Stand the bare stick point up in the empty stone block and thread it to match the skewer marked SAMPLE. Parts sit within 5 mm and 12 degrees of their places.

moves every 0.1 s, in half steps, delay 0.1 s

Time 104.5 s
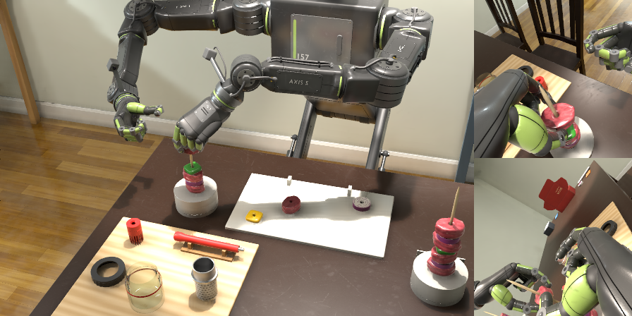C536 R437682530583488446446506416034t516513609i515581610m507543574r490540566l479539560e419664647 L460691515477593530579500561020t514477624i514430625m507455563r490457556l478459551e567658518

L501542502
L503528500
L503514500
hold
hold
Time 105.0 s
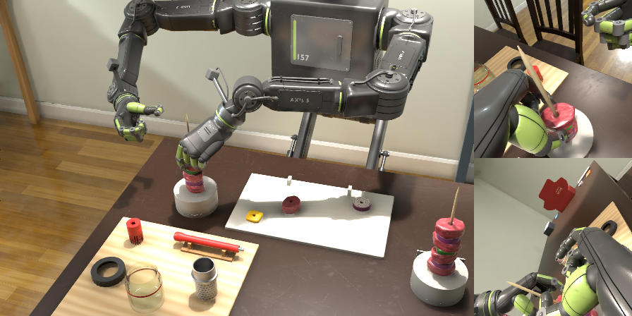C536 R437682530583488446446506416034t516513609i515581610m507543574r490540566l479539560e419664647 L460699515477593530579500561020t514478624i515429626m507455563r490457556l478459551e567662517

Lt500493499i501507499
Lt499500500i500500501
Lt500502500i500498500
Lt500504500i500496500
Lt500508500i500492499m500501503r500501502l500501501
Lt501507500m500501507r500503503l500502505
Lt501504500i500496500m500502507r500501505
Lm500500506r500501503
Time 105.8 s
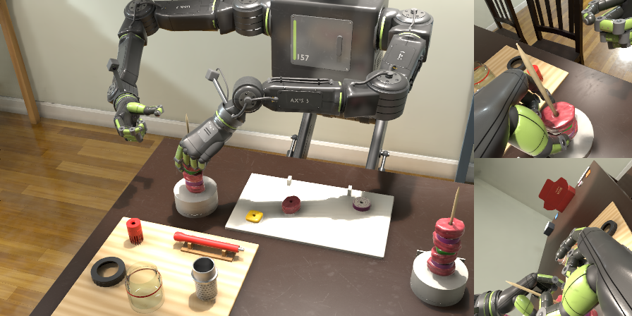C536 R437682530583488446446506416034t516513609i515581610m507543574r490540566l479539560e419664647 L460700515478593530579499561032t514486624i514420625m507456568r490459558l478460554e567662517

L510496490i501501500m500500505r500500502l501500502
L523492473r500500502
L543490457t500501500i500499500r500500502l500500502
L564490446i500499500r500500502l500500502
L582496453500502500500r500500502e575500477
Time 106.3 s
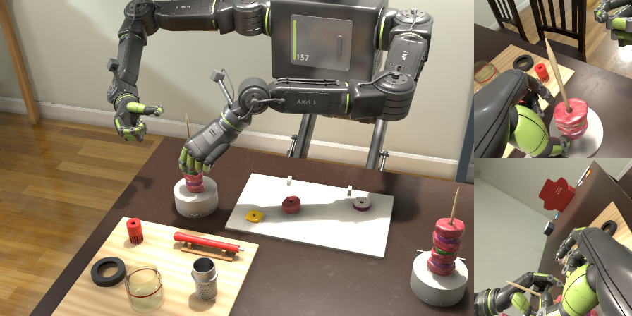C536 R437682530583488446446506416034t516513609i515581610m507543574r490540566l479539560e419664647 L466698508477593530579500561033t515486624i515420625m507457574r490459563l478461557e575662515

L594508473r500500502l501500502e593502479
L600518491r500500502e597510484
L602522497e597516491
L602522497502502499500r500501501e598514498
L600522498e600508504
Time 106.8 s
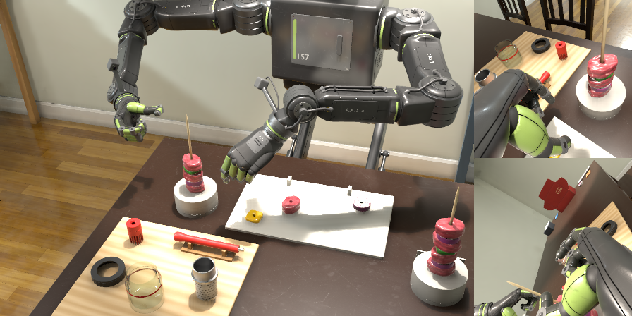C536 R437681530583488446446506416034t516513609i515581610m507543574r490540566l479539560e419663646 L489700503478593529579500561034t515487624i515420625m507457574r490459565l479461560e596664511

L600524498500502500500
L600522498500502500500
L600520498
L602524500502502499500
L600522498
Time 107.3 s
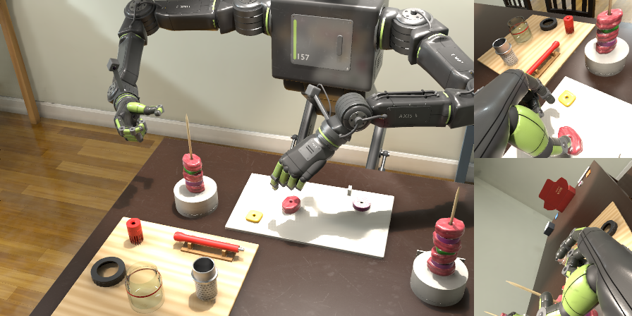C536 R437681530583488446446506416034t516513609i515581610m507543574r490540566l479539560e419663647 L519707503478593529580500560034t515487624i515420625m507457574r490460566l479461560e627668517

L602522497502504499500
L600524498
L598524498e582492551
L595530498
L588538498
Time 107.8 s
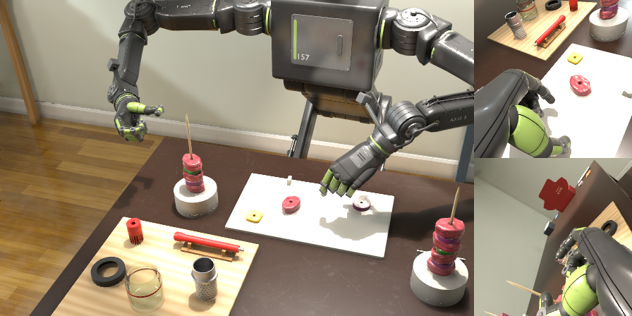C536 R437681530583488446446506416034t516513609i515581610m507543574r490540566l479539560e419663646 L547713502479593530581500558034t515487624i515420625m507457574r490460566l479461560e649668530

L572542500501502502500
L552536499
L529526499
L512512499
hold
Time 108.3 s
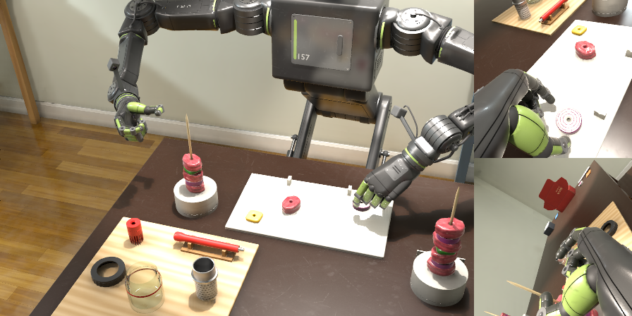C536 R437681530583488446446506416034t516513609i515581610m507543574r490540566l479539560e419663646 L561721502478593530582500558034t515487624i515420625m507457574r490460566l479461560e657668537

L500502500
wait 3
L498502501
hold
hold
L500502500
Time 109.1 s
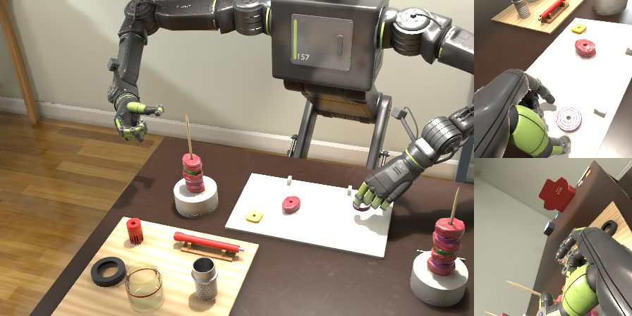C536 R437681530583488446446506416034t516513609i515581610m507543574r490540566l479539560e419663646 L561721502478593531582500558034t515487624i515420625m507457574r490460566l479461560e657668537

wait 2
L500504503
L496508505
L495510506
L496508508
L496508508
L496508508
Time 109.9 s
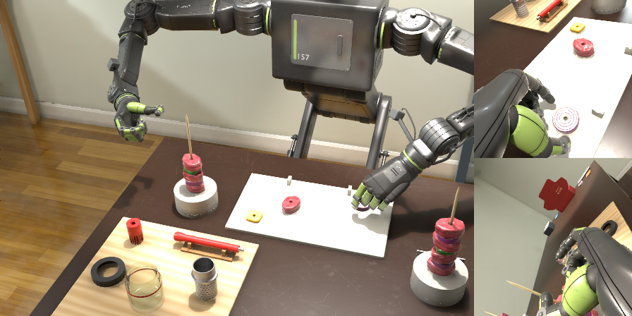C536 R437681530583488446446506416034t516513609i515581610m507543574r490540566l479539560e419663647 L560723503478593531582500558034t515487624i515420625m507457574r490460566l479461560e656669537

L496510505
L498510504499498498500
L498512504
L498512504500500500500
L498512501
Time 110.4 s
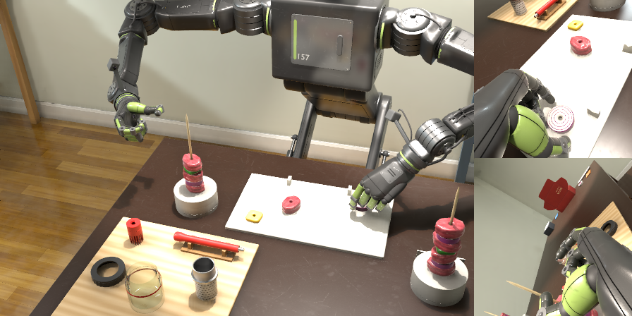C536 R437681530583488446446506416034t516513609i515581610m507543574r490540566l479539560e419663646 L559725505479593530581500558034t515487624i515420625m507457574r490460566l479461560e656670537

L500512500
L500512500
L500502500
L501502502t500499500
hold
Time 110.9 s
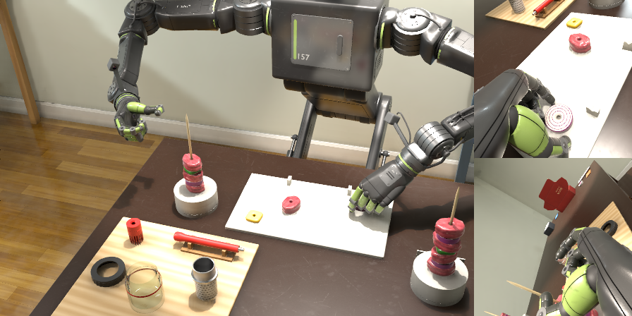C536 R437681530583488446446506416034t516513609i515581610m507543574r490540566l479539560e419663646 L559726505479593530581500558034t515487624i515420625m507457574r490460566l479461560e656670536

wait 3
Lt500497500i500502500
Lt500488500i500512500
hold
Lt500493500i500507500
Lt500497499i501504499l500500499
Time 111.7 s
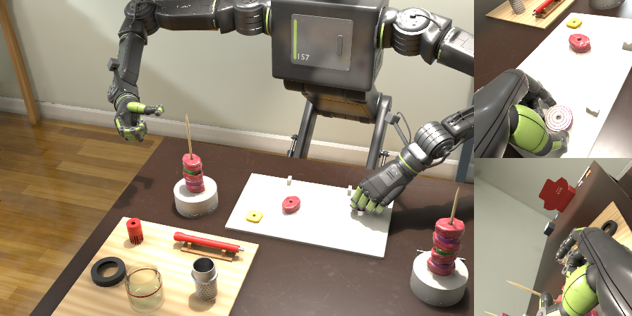C536 R437681530583488446446506416034t516513609i515581610m507543574r490540566l479539560e419663646 L559726505479593530581500558021t515479625i515428626m507457574r490460566l479461560e656670536

Lt500492498i501509498m500500497r500500497l500500497
L500502500t500488497i501512497
L501484502m500500497r500500497l501500497
L500460500t501490498i501510498m500500497r500500497l501499498
L490436500t501495499i501506499m500500497r500500497l501499498
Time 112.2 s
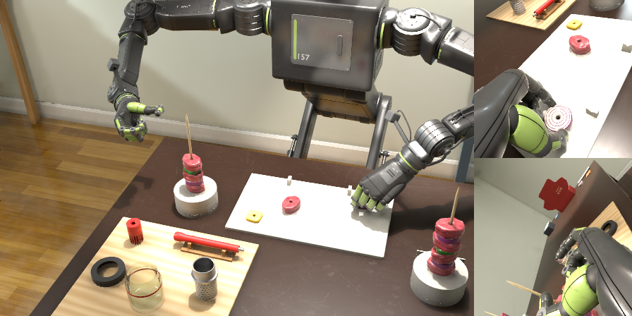C536 R437681530583488446446506416034t516513609i515581610m507543574r490540566l479539560e419663646 L559722505479593530581500558019t515477624i515429625m507457570r490460562l479461556e656669537

L474422502m500500497r500500497l500500498
L452422498m500500497r500499498l500500498
L432434498500498500500l500499498
L417446499
L413452499m500499499r499499499e428486446
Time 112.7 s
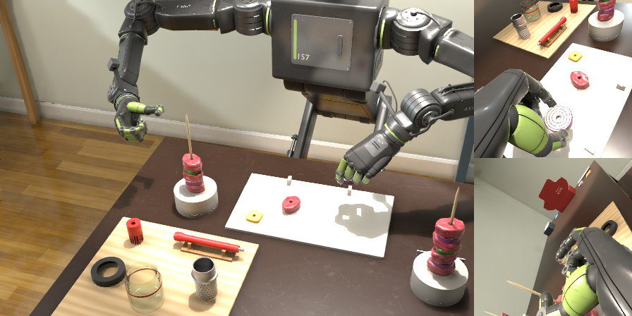C536 R437681530583488446446506416034t516513609i515581610m507543574r490540566l479539560e419663647 L544703504478593530581500559020t515478624i515429625m507457566r491459559l479459553e646667527

L413452499e426480450
L413452499
L411452501500498500500
L413452499
L413452499
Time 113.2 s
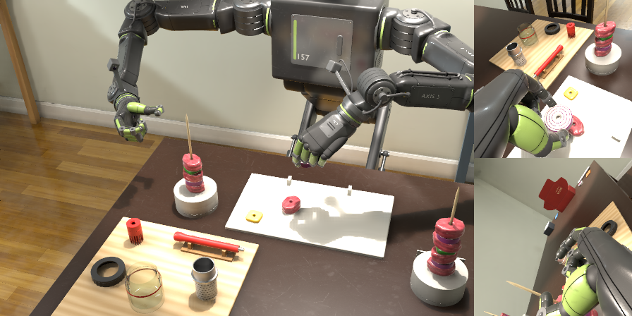C536 R437681530583488446446506416034t516513609i515581610m507543574r490540566l479539560e419663647 L520689504478593531580499559021t515478624i515429625m507456565r490459558l479459553e624661515

L413452499
L413450499498498501500e412462485
L414452498t500493499r500499500
L413452499t501492499i501508499r500499499
L414452501t501490499i501509499m500500499l500500499
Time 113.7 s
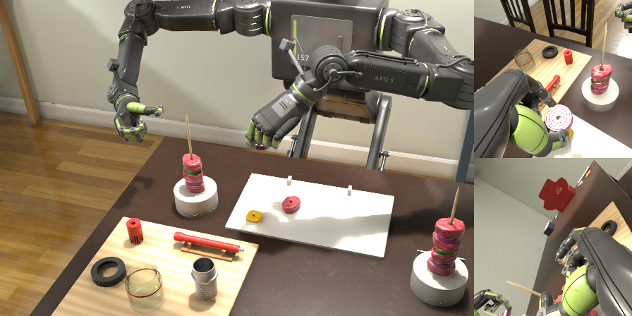C536 R437682530583488446446506416034t516513609i515581610m507543574r490540566l479539560e419664647 L496676503478593530580499560021t515478624i515429625m507456565r490458558l479459553e599652511

L414452501498498501500t501489499i501511498r500499498l500499499
L414452501t501488498i502512497m500499498
L416456507t501487497i502514496
L419462517t501486497e415466530
L434472526498498501500i501513497l500500499e434470528
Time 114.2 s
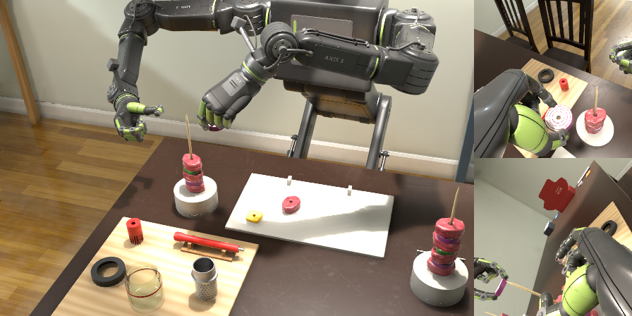C536 R437682530583488446446506416034t516513609i515581610m507543574r490540566l479539560e419664647 L472663505478593530580499560020t515478624i516430625m507455563r490457556l478458551e574644517

L456484527e458482521
L479498518t501487497i501512497e478492511
Lt501492498i501508498
Lt500495499i500505499l500500501
L504500502i501505499m500501501r500500501
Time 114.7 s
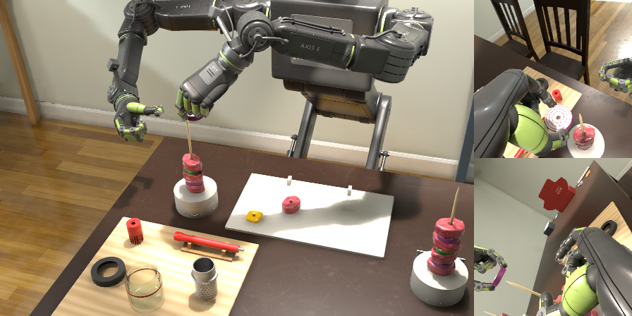C536 R437682530583488446446506416034t516513609i515581610m507543574r490540566l479539560e419663646 L465661508477593530579500561021t516478624i515430625m507455563r490457556l478458551e567641520

Lm500501502l501501501
Ll501501501
L494500512
L482500526
L478504534
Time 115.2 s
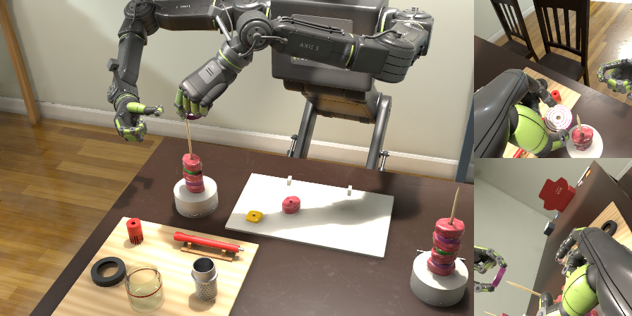C536 R437682530583488446446506416034t516513609i515581610m507543574r490540566l479539560e419663646 L463661511477593530579500561021t515478624i515429625m507456565r490457557l478459552e566641520

L481508529
L492514516
L499522506
L503526500
L503528500
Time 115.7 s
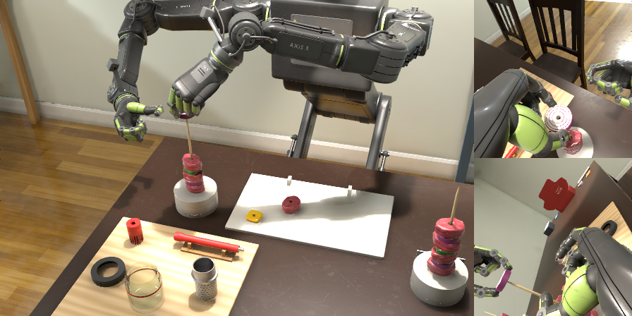C536 R437682530583488446446506416034t516513609i515581610m507543574r490540566l479539560e419663646 L460665515477593530579500561021t515478624i515429625m507456565r490457557l478459552e564643521

L503544500
L501562502
L501574502e510534490
L503582500e513536491
L504578499e511538492
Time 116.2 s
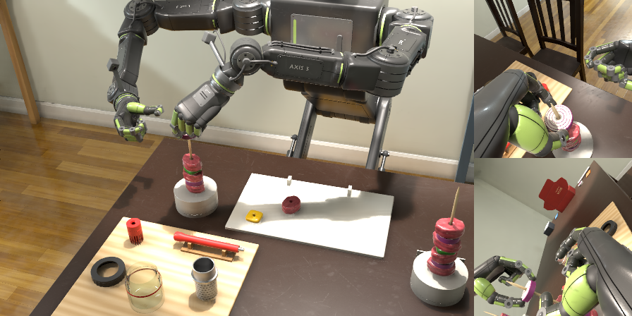C536 R437682530583488446446506416034t516513609i515581610m507543574r490540566l479539560e419663646 L460682515477593529579500561021t515478624i515429625m507456565r490457557l478459552e566651518

L503568500e504538495
L501550502e503524498
L501536502
L503518500
hold
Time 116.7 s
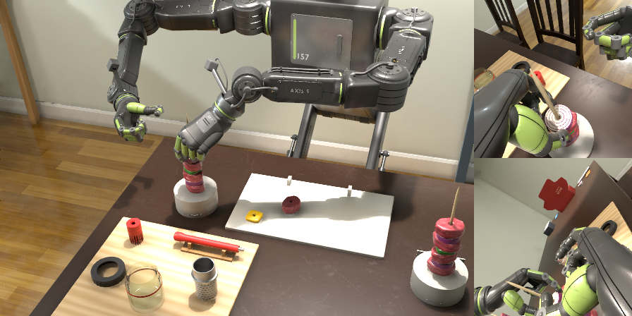C536 R437682530583488446446506416034t516513609i515581610m507543574r490540566l479539560e419663646 L460694515477593529579500561021t515478624i515429625m507456565r490457557l478459552e567657518

L503502500
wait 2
Li500505499r500500501
Lt500498500i500502500r500501500
Lt500501500i500499500r500500499
Lt500503500i500498500r500500499
Lt500505500i500496500
Lt500507500i500492500m500501503r500501502l500500502
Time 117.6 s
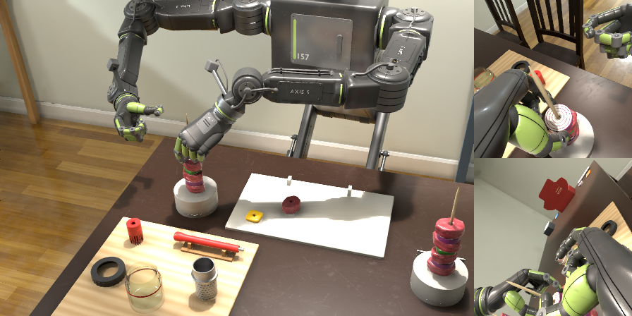C536 R437682530583488446446506416034t516513609i515581610m507543574r490540566l479539560e419663646 L460694515478593529579500561025t515481624i515427625m507456565r490458557l479459552e567658518

Lm500500506r500500504
Lm500500506r500501503l500502505
Lm499500505
Lm499500504r500500502l500500503
Lr500500502l501500502
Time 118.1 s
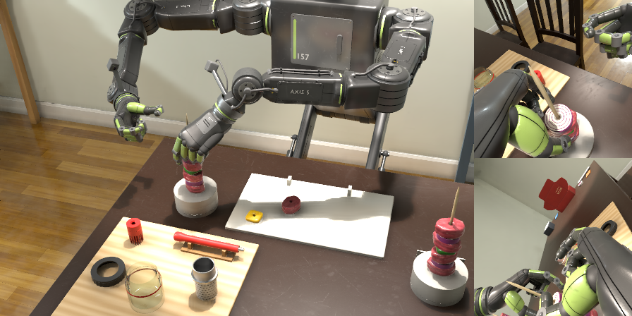C536 R437682530583488446446506416034t516513609i515581610m507543574r490540566l479539560e419663646 L460694515477593529579500561034t515487624i515420625m506456573r490459561l478461557e567658518

L512496486501502502500
L528492467501506502500t500499500i500501500r500501504l501500502
L546492451500510500500l500500501
L558496447500516500500r500500502
L556504459500524500500r500500501
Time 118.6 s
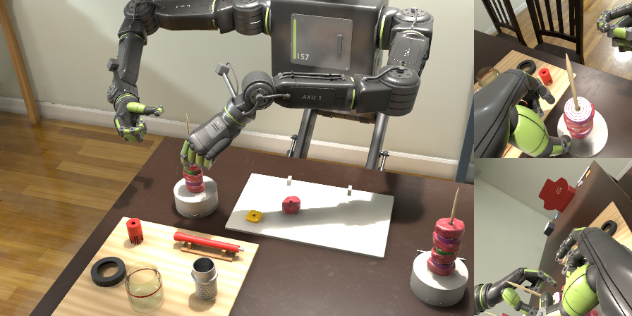C536 R437682530583488446446506416034t516513609i515581610m507543574r490540566l479539560e419663646 L467693507479593531583500556033t515486624i515420625m506456574r490460566l479461560e571659516

L547510476500532500500
L543518488500536500500
L542522494500538500500
L545524497500538500500
L545524497500538500500
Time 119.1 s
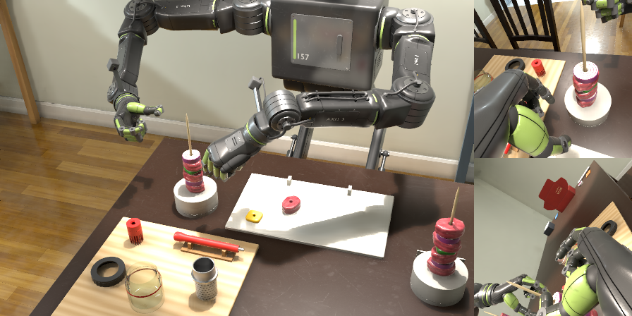C536 R437682530583488446446506416034t516513609i515581610m507543574r490540566l479539560e419663646 L481697502491593536597500525033t515486624i515421625m506456574r490460566l479461560e580666514

L545526497500536500500
L545526497500538500500
L546524499500538500500e499504498
L544524500500538500500
L545524497500538500500
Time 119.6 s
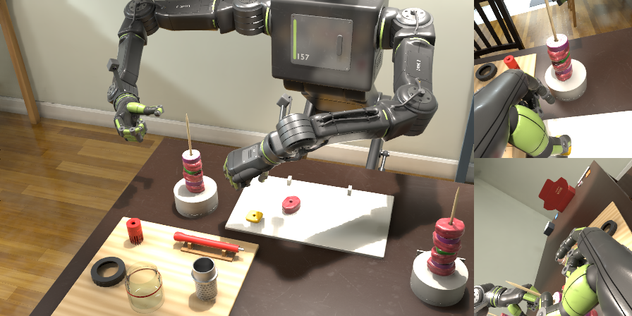C536 R437682530583488446446506416034t516513609i515581610m507543574r490540566l479539560e419663646 L494704502503593537600501490033t515486624i515421625m506456574r490460566l479461560e581670514

L543526498502536499500
L543526498500536500500
L542528499500538500500
L543532498499532498500
L548538497499524498500
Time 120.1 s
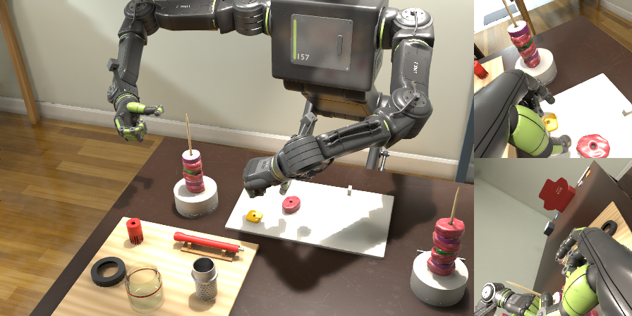C536 R437682530583488446446506416034t516513609i515581610m507543574r490540566l479539560e419663647 L505711501515593534591501458033t515486624i515421625m506456574r490460566l479461560e578673515

L549540496500516500500
L542536499
L526524501
hold
hold
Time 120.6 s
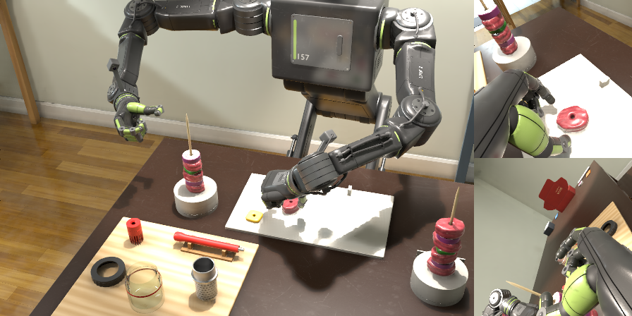C536 R437682530583488446446506416034t516513609i515581610m507543574r490540566l479539560e419663646 L514719501518593533588501452033t515486624i515421625m506456574r490460566l479461560e584677514

L500502500
hold
L505504504i500499500
L511510515
L513518521
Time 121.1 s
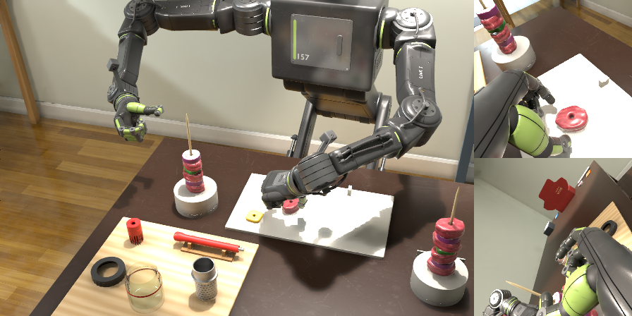C536 R437682530583488446446506416034t516513609i515581610m507543574r490540566l479539560e419663646 L514719502518593533588500452033t515486624i515420625m506456574r490460566l479461560e586678514

L513522521
L511524515
L508524507e510504500
L504522505
L501512502
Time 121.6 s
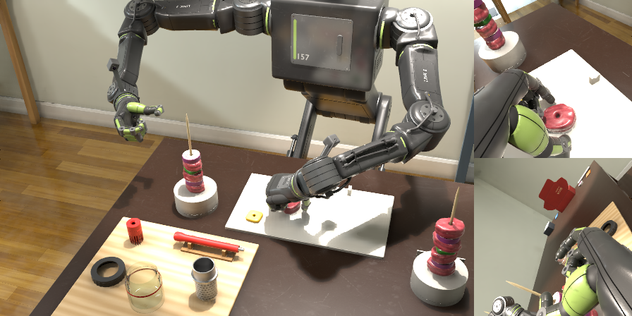C536 R437681530583488446446506416034t516513609i515581610m507543574r490540566l479539560e419663646 L516725505518593533588500452033t515486624i515420625m506456574r490460566l479461560e589681514

hold
hold
Lt500492500i500508500
Lt500488500i500512500
L501502502499500498500t500489500i500512500
Lt500497499i500503499r500500499
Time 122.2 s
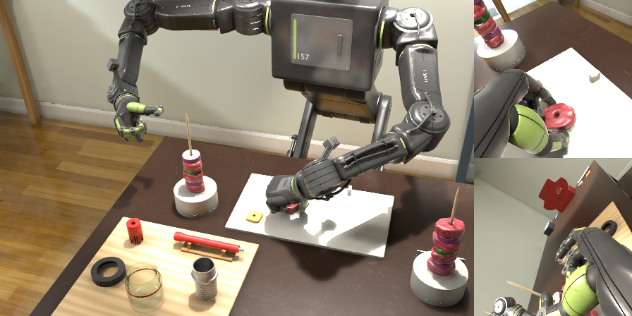C536 R437682530583488446446506416034t516513609i515581610m507543574r490540566l479539560e419663646 L516726505518593533588500452021t515478625i515428626m506456574r490460566l479461560e589681515

L501502502500500500500t500493498i501507498m500500498r500500497l500500498
L503502500t501487497i502512497m500500497l501500497
L503492500500498500500r500500497
L502468499500492500500t501487497i501514497m500500497r500500497l501499497
L497442500500486500500m500500497
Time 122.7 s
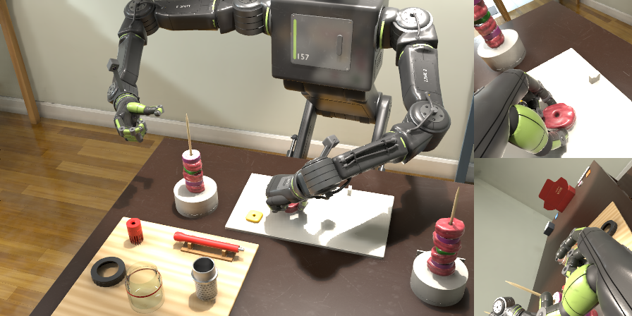C536 R437682530583488446446506416034t516513609i515581610m507543574r490540566l479539560e419663646 L516723505518593533589500454019t515477624i516429625m506456571r491460562l479461556e590680514

L489422498500478500500m500500497r500500497l500500498
L477414499500472500500m500500497r499500497l500500498
L463422497500466500500
L453432497500462500500m500500497r500499497l500499498e498462494
L448434496501460502500e494460495
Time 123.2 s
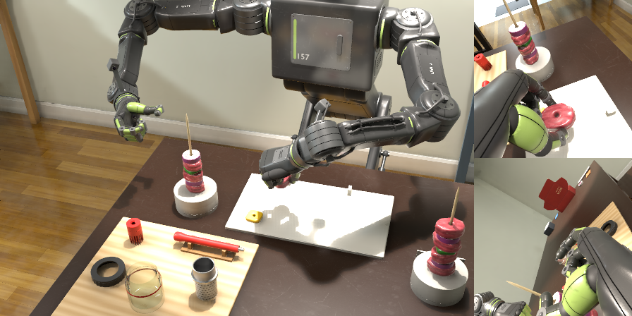C536 R437682530583488446446506416034t516513609i515581610m507543574r490540566l479539560e419663646 L509704504509593536597499477019t515476624i515429625m506456566r490460559l479460553e593674512

L448436496500462500500m500500497l500499498
L446438497498462501500m500499498r499499499
L444438499498462501500
L444438499500462500500
L445436496500460500500r500498499l500499500
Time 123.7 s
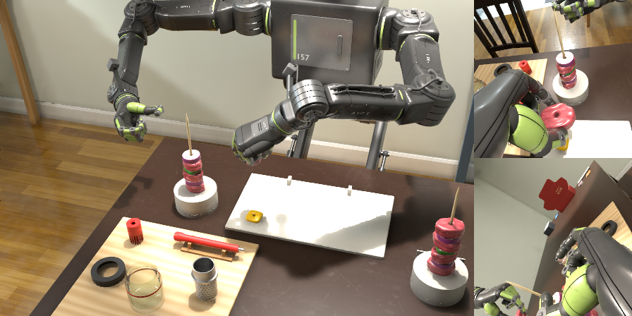C536 R437681530583488446446506416034t516513609i515581610m507543574r490540566l479539560e419663647 L492684503495593537599499516019t515476624i515429625m506455563r490458556l478459551e586661512

L445436496498460501500
L444438499498462501500e469444512
L447442502498462501500
L450444502498462501500
L450450509498466501500
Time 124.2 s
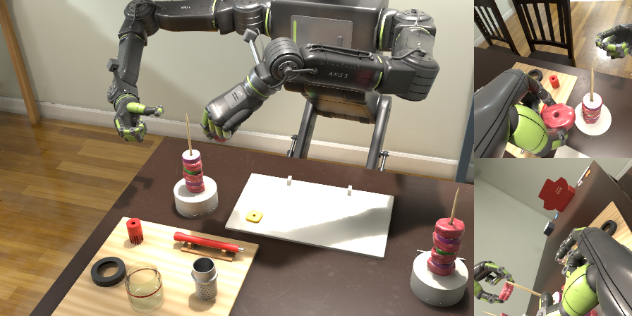C536 R437682530583488446446506416034t516513609i515581610m507543574r490540566l479539560e419664647 L476667502482593532586500550019t515476624i515429625m506455563r490457556l478458551e577646515

L453462517500472500500
L460476527
L470486527
L486494515
hold
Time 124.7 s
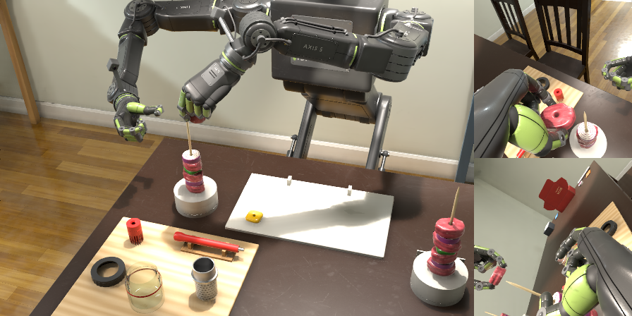C536 R437682530583488446446506416034t516513609i515581610m507543574r490540566l479539560e419664647 L466661507478593530580499560019t515476624i515429625m506455563r490457556l478458551e568641520

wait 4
L504500502
hold
hold
L492502516
L480502530
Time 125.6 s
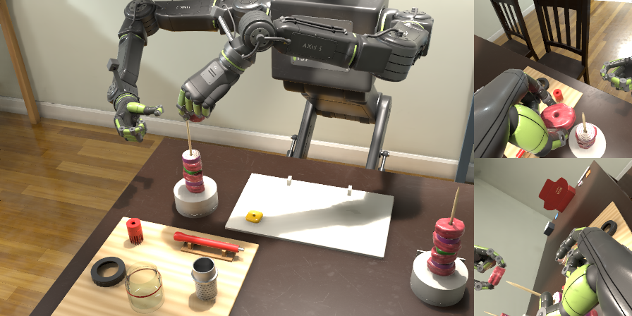C536 R437682530583488446446506416034t516513609i515581610m507543574r490540566l479539560e419664647 L466661508478593530580499561019t515476624i515429625m506455563r490457556l478458551e567640520

L474504536
L479508533
L490514520e492496503
L499520508
L501522502
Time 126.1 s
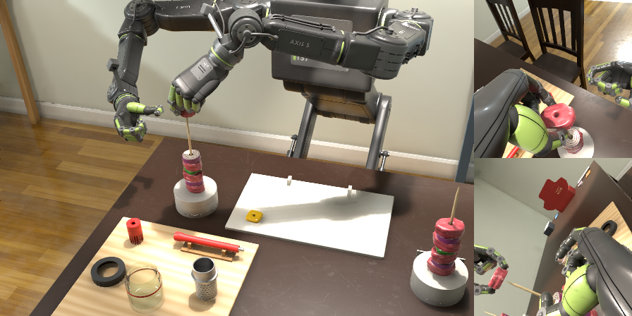C536 R437681530583488446446506416034t516513609i515581610m507543574r490540566l479539560e419663647 L460663515478593530580499560019t515476624i515429625m506455563r490457556l478458551e564640521

L503528500
L503540500
L503554500
L503570500
L502578499
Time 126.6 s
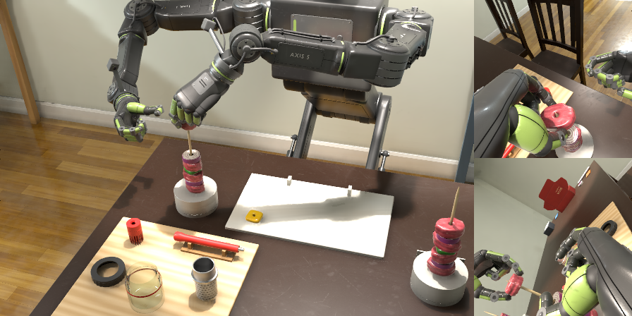C536 R437682530583488446446506416034t516513609i515581610m507543574r490540566l479539560e419663646 L460674515478593530580499560019t515476624i515430625m506455563r490457556l478458551e566647519

L502574499e507532492
L503562500e504524495
L504544502e505516496
L503530500e503516498
Le500504500
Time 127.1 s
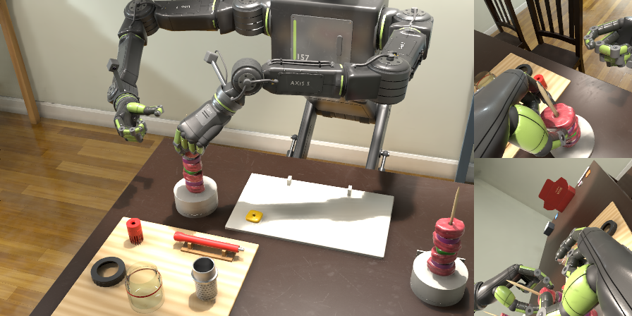C536 R437682530583488446446506416034t516513609i515581610m507543574r490540566l479539560e419663647 L460690515478593530580499561019t515476624i515430625m506455563r490457556l478458551e567654518

hold
L501504502
hold
Lt501490498i502510498
Lt500497500i500503500
Lt500501500i500499500
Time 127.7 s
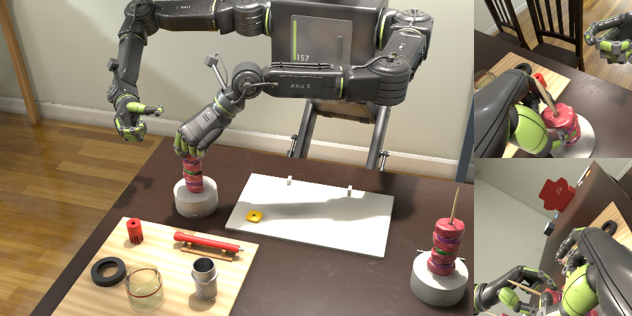C536 R437681530583488446446506416034t516513609i515581610m507543574r490540566l479539560e419664647 L460691514478593530580500561020t515477624i515429625m506455563r490457556l478458551e567654518

Lt500503500i500497500
Lt500505500i500495500
Lt500508500i500492500m500501505r500502504l501502503
Lt500506500i500494500m500500506r500501503l501503504
Lm500500506r500502506l500501503
L503500500m500500506l500501502
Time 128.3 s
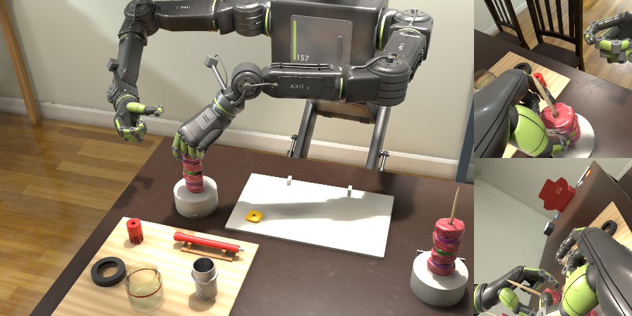C536 R437682530583488446446506416034t516513609i515581610m507543574r490540566l479539560e419664647 L460691515478593530580499561032t515486624i515420625m506456568r490458559l479460554e567654518

Lm500501505r500500504l500500502
L506500498r500500502
L515496484r500500502l500500502
L528490467t500506500i500494500m500500501r500500502
L543482451t500514500i500487500r500500502l501500502
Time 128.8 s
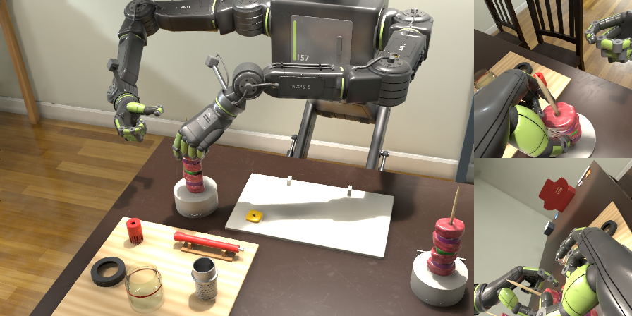C536 R437682530583488446446506416034t516513609i515581610m507543574r490540566l479539560e419664647 L462690512478593530580499561033t515486624i515420625m506457574r490459564l478460557e569654517

L553474444
L561464445i500493500r500501501
L563456451t500502500l500500501
L562452460
L560454466e547474493
